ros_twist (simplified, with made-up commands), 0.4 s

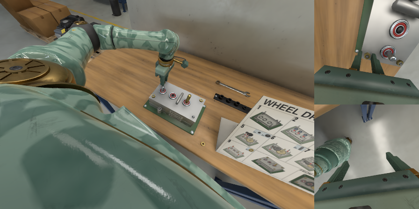R 120 -527 129, 0 -1 -100, 1 -100 1, 110. L 434 269 105, 0 0 -100, -98 -17 0, 27. Base. Head 40 60. Camera 106 43 539, 38 32 -87, 64 -77 0

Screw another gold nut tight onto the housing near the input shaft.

right_twist: {linear: {x: 0.000, y: 0.000, z: 0.000}, angular: {x: 0.00, y: 0.00, z: 0.00}}
right_gripper: {position: 0.110}
left_twist: {linear: {x: 0.000, y: 0.000, z: -0.001}, angular: {x: 0.01, y: -0.01, z: 2.18}}
left_gripper: {position: 0.027}
cmd_vel: {linear: {x: 0.000, y: 0.000}, angular: {z: 0.000}}
head: {pan: 0.00, tilt: 0.00}
